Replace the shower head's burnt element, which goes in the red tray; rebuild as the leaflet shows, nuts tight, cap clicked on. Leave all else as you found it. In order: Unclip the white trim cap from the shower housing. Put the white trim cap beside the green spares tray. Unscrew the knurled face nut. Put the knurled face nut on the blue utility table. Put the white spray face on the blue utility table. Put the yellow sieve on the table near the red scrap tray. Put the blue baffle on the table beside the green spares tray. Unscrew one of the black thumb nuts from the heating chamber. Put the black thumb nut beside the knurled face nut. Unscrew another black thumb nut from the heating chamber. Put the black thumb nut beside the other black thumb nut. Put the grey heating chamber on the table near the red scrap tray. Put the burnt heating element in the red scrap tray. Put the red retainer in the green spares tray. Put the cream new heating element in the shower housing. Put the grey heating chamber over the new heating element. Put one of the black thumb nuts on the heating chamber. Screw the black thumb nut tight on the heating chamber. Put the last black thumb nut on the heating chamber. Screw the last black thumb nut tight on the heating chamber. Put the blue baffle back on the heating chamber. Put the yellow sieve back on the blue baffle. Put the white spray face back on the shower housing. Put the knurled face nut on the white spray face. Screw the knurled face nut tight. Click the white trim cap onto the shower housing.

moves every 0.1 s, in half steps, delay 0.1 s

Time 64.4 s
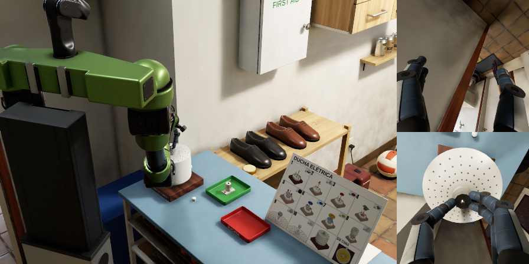C530 R468770690500600498456498410022t500479644i512520646m488517646e464740593 L289758729479588543463533413126t500575645i512426647m488426647e338727643

R503496498503538501500t500498500i500502500m500502500
R503498498501594502500t500497500i500503500m500503500
R502498496500628500500t500497500i500503500m500503500
R502498496502644499500i500503500
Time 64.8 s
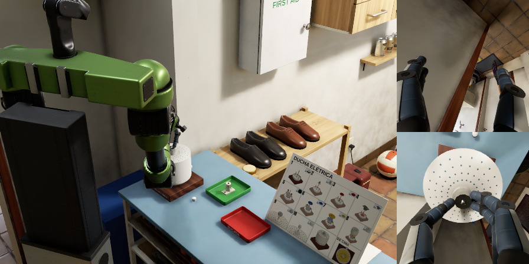C530 R468770690499600499441499419028t500476645i512522646m488520646e464740592 L289758729479588543463533413126t500575645i512426647m488426647e338727643

R502498496501650497500
R503496498501646497500t500502501i500496500m500496500
R503496498501618497500t500503501m500496500
R503496498499576498500t500503501
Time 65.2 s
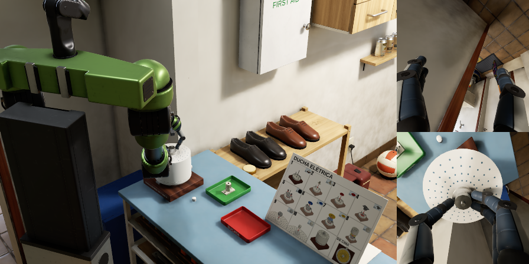C530 R469770689499600500401499485029t500476645i512523646m488521646e461735601 L289758729479588543463533413126t500575645i512426647m488426647e338727643

R503496498499522498500t500504500i500496500m500501500
R503496498499474498500t500503499i500498499m500496499
R501498497500424500500t500507497i500495498m500493498
R501498497500388500500t500509496i500492497m500489497
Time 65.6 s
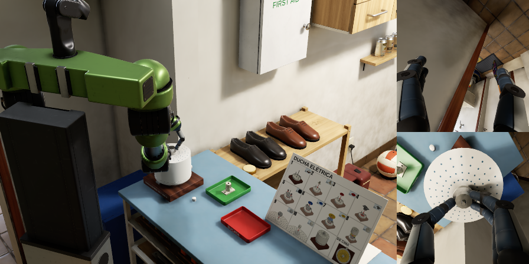C530 R469769690500600500400500498025t500479645i512520647m488521647e460732605 L289758729479588543463533413126t500575645i512426647m488426647e338727643

R501498497500364500500t500510496i500491497
R501498497502352499500t500511496i500491497m500490496
R501498497503348501500t500513495i500491497m500489496
R502496499504354500500i500491497m500488496
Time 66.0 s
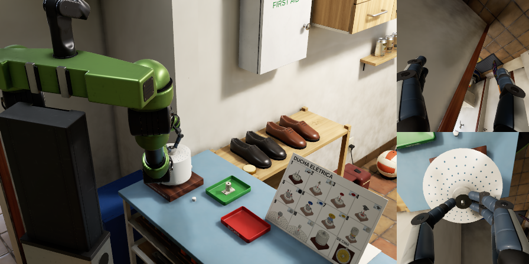C530 R468770690499600498426498433022t500479644i512518646m488519646e462737597 L289758729479588543463533413126t500575645i512426647m488426647e338727643

R502496499504392500500m500489496
hold
hold
hold
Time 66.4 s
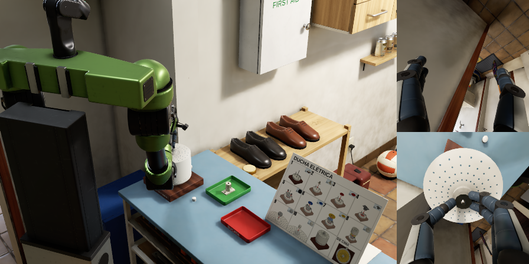C530 R468770690500600499472499404022t500479644i512518646m488519646e465741591 L289758729479588543463533413126t500575645i512426647m488426647e338727643

hold
hold
R503496498501510502500t500510497i500493498m500491497
R503496498500528500500t500503499i500497499m500497499
R502496496500566500500t500499500i500501500m500501500
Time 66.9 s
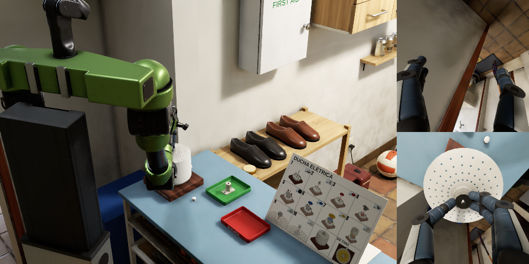C530 R468770690500600500473500404022t500480644i512518646m488519646e465741590 L289758729479588543463533413126t500575645i512426647m488426647e338727643

R502498496500604500500t500498500i500502500m500502500
R501498497500632500500t500496500i500504500m500503500
R501498497502646499500
R501498497501652497500
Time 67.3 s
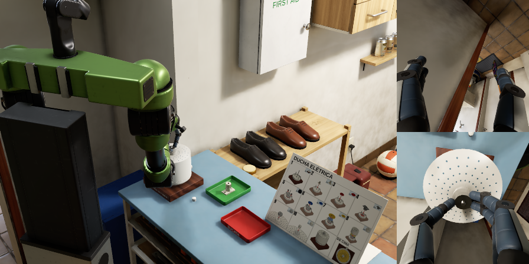C530 R469769689499600499434499425027t500477644i512521646m488521646e463739594 L289758729479588543463533413126t500575645i512426647m488426647e338727643

R502496496501646497500t500502501i500497501m500496500
R503496498501616497500
R503496498499576498500
R503498498499522498500t500504500i500497500
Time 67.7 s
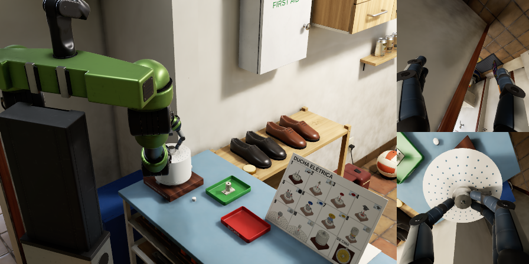C530 R469769689499600501400499492027t500476645i512521647m488520647e460733603 L289758729479588543463533413126t500575645i512426647m488426647e338727643

R502498496499474498500t500503499i500497499m500498499
R502498496500424500500t500509497i500492497m500493498
R501498497500388500500t500514495i500487495m500489496
R501498497500364500500t500514494i500486495m500488496
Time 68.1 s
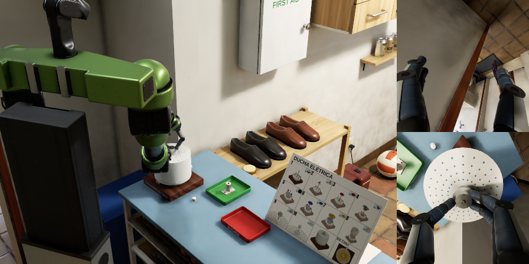C530 R469769690500600500400500492024t500479645i512520647m488519646e460733604 L289758729479588543463533413126t500575645i512426647m488426647e338727643

R501498497502352499500t500515494i500486495
R501498497502348499500t500514495
R501496497504356500500t500511497i500490497m500492498
R503496498504404500500t500504499i500497499m500498499
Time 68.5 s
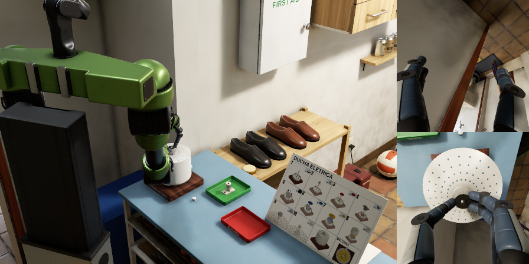C530 R468770690499600499433498426022t500479644i512519646m488517646e463739594 L289758729479588543463533413126t500575645i512426647m488426647e338727643

R503496498504464500500t500499500i500501500m500501500
R503496498503538501500t500498500i500502500m500502500
R503498498500594500500t500497500i500503500m500503500
R503498498500630500500t500497500i500503500m500503500
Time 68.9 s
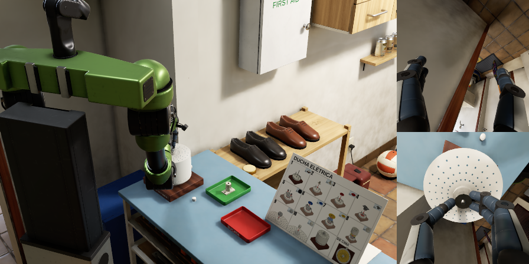C530 R468769690500600500461500408025t500477645i512521647m488519646e464741591 L289758729479588543463533413126t500575645i512426647m488426647e338727643

R503498498502644499500i500503500m500503500
R502498496501650497500t500499500
R502496496501646497500t500503501i500495500m500496501
R502496496501616497500i500495500m500496500
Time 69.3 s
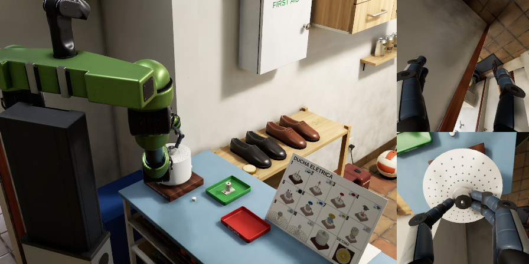C530 R469770689499600500410499457031t500475645i512524647m488522646e461736598 L289758729479588543463533413126t500575645i512426647m488426647e338727643

R503496498501576497500t500504500i500495500m500496500
R503496498499522498500t500501500i500499500m500499500
R503496498500474500500t500504499i500497499m500495499
R501498497500424500500t500508497i500493497m500492497
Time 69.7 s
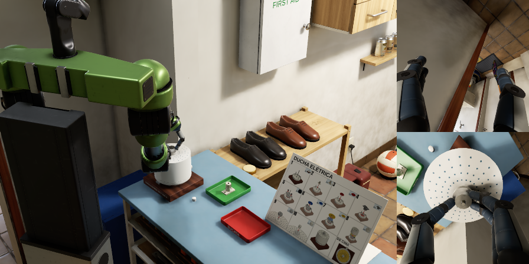C530 R469769690500600501400500506025t500478645i512520647m488520647e460731605 L289758729479588543463533413126t500575645i512426647m488426647e338727643

R501498497500388500500t500511496i500491497m500490497
R501498497500364500500t500511496i500491497m500489496
R501498497502352499500t500512495i500490497m500489496
R501498497502348499500t500514495i500489497m500488496
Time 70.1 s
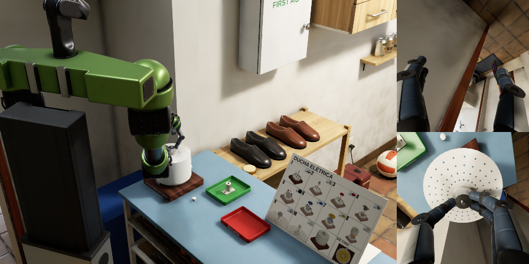C530 R469769690499600499409499459022t500479645i512519646m488519646e461736599 L289758729479588543463533413126t500575645i512426647m488426647e338727643

R502496499504354500500t500510496i500492497m500491497
R502496499504394500500t500504499i500498499m500497499
R502496499504448500500t500499500i500501500m500501500
R503496498503522501500t500498500i500503500m500502500
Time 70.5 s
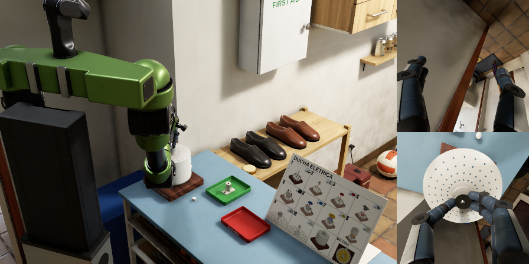C530 R468769690500600499463499407022t500479644i512518646m488519646e465740591 L289758729479588543463533413126t500575645i512426647m488426647e338727643

R503498498501584502500t500496500i500503500m500503500
R502498496501624502500t500496500i500504500m500504500
R501498497502636499500t500502501i500497500m500499500
R502496499501606497500t500503501m500499500
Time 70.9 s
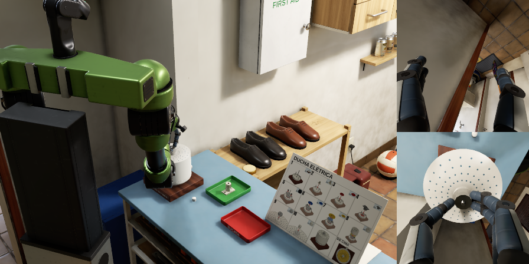C530 R469769689499600499440499420029t500476645i512522646m488522647e463740593 L289758729479588543463533413126t500575645i512426647m488426647e338727643

R502496499501564497500m500499500
R503498498501526497500t500501500i500499500m500498500
R502498496500496500500t500506498i500496499m500495499
R501498497500450500500t500510496i500493497m500491497
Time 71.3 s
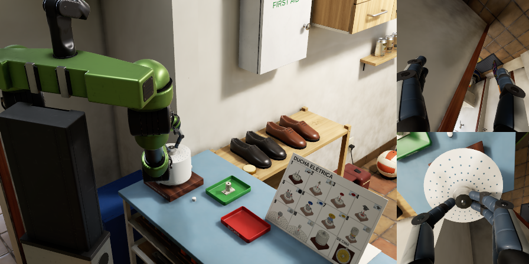C530 R469769690500600500411500455026t500478646i512520647m488522647e461737598 L289758729479588543463533413126t500575645i512426647m488426647e338727643

R501498497500406500500
R499498498500372500500t500510496i500491497m500491497
R502498499502364499500t500511496i500491497m500490497
R502494499504396500500t500513496i500490497m500489497
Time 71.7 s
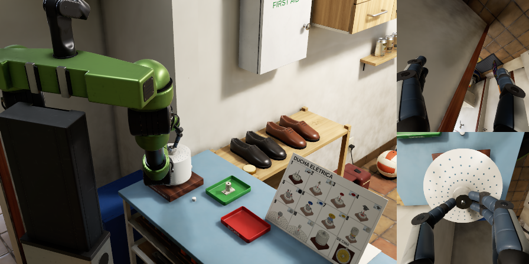C530 R468769690500600499434499425023t500479644i512518646m488520646e463739594 L289758729479588543463533413126t500575645i512426647m488426647e338727643

Rt500514495i500489497m500488496
R502492499503474501500
R501492497t500511496i500490497m500489497
Rt500509498i500492498m500491498
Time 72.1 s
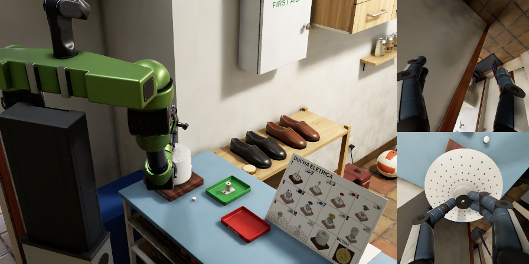C530 R468769690500600500473500404022t500480644i512518646m488520646e465741591 L289758729479588543463533413126t500575645i512426647m488426647e338727643

hold
hold
Rm500491497
hold
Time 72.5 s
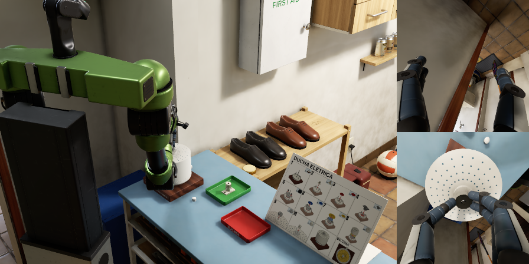C530 R468768690500600500474500403022t500479645i512518646m488520647e465741591 L289758729479588543463533413126t500575645i512426647m488426647e338727643

hold
R501478497
R501454497
R501418494
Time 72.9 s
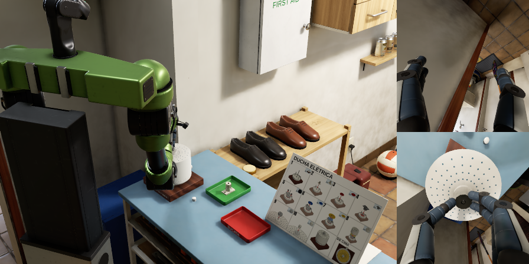C530 R468767690500600500474500403022t500479645i512518646m488519646e465741591 L289758729479588543463533413126t500575645i512426647m488426647e338727643

R497390488
R489376467
R478382441t500511496i500492497m500491497
R463418410498500501500t500512496i500491497m500490497
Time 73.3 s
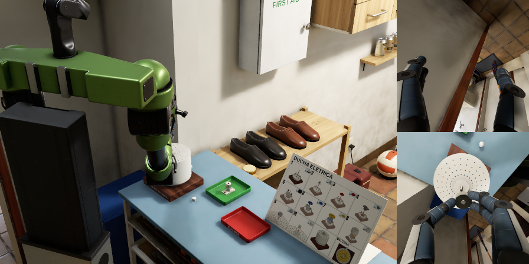C530 R467751688500600501474500403022t500479645i512518646m488519646e465739595 L289758729479588543463533413126t500575645i512426647m488426647e338727643

R454464387t500514495i500489496m500488496
R450524381498502504500
R454570387
R463606405t500514495
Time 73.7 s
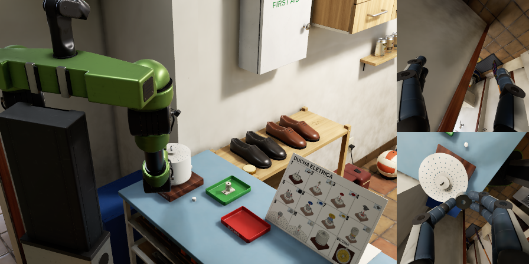C530 R460746672499600501474500404022t500480645i512518646m488519646e463742588 L289758729479588543463533413126t500575645i512426647m488426647e338727643

R470624425t500512496i500491497m500489497
R477636436498500501500t500509497i500493498m500491497
R479640443
R478644445499500503500
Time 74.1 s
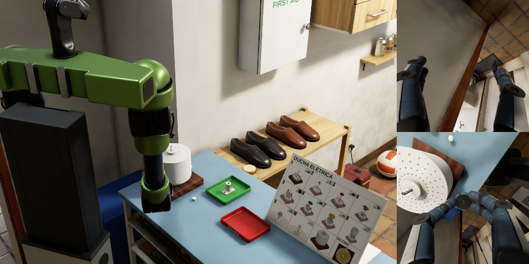C530 R455765660498600500473499404022t500480645i512518646m488519647e463749570 L289758729479588543463533413126t500575645i512426647m488426647e338727643

R478644445i500492497
R479644447t500510497
R482642448t500512496i500490497m500489497
R483638454501500502500t500514495i500489496m500488496
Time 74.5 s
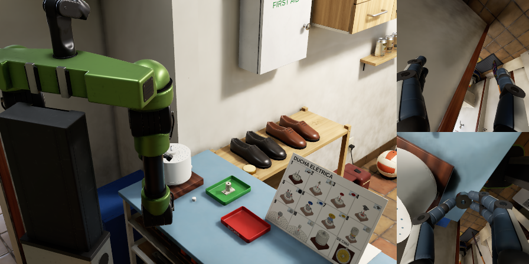C530 R452788652498600499473499404022t500480645i512518646m488519647e465751554 L289758729479588543463533413126t500575645i512426647m488426647e338727643

R486630462
R489610471
R495588480m500487495
R497562488501500502500
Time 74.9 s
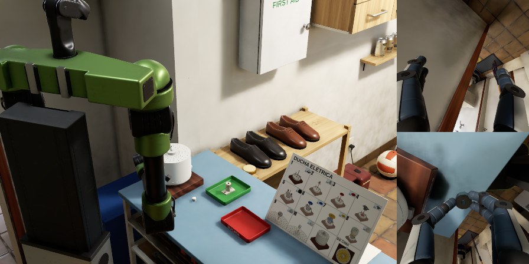C530 R449808647497600499473498404022t500480645i512518646m488519647e466751546 L289758729479588543463533413126t500575645i512426647m488426647e338727643

R500546493t500511496i500491497m500489496
R500532496t500509497i500493497m500491497
R501522497t500507498i500494498m500494498
R502512499t500503499i500498499m500498499
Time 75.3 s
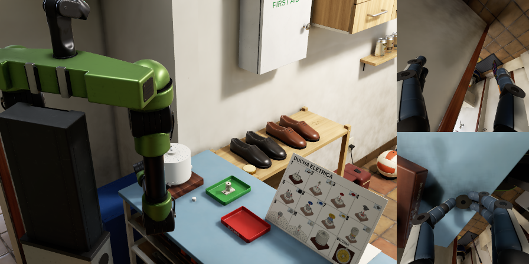C530 R449815646497600499473498404022t500479645i512518646m488519646e467751545 L289758729479588543463533413126t500575645i512426647m488426647e338727643

Rt500499500i500501500m500501500
Rt500498500i500502500m500502500
R501500497t500497500i500503500m500503500
Rt500496500i500504500m500504500
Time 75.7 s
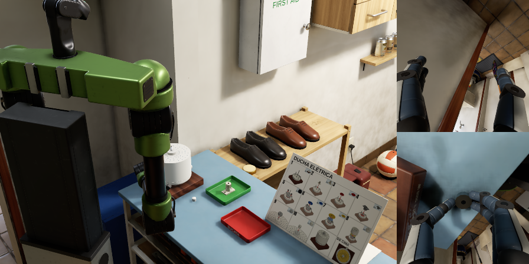C530 R449816646496600499473498404026t500478645i512520646m488521647e467751546 L289758729479588543463533413126t500575645i512426647m488426647e338727643

Rt500494500i500507500m500505500
Rt500493500
Rt500493501
Rt500495501
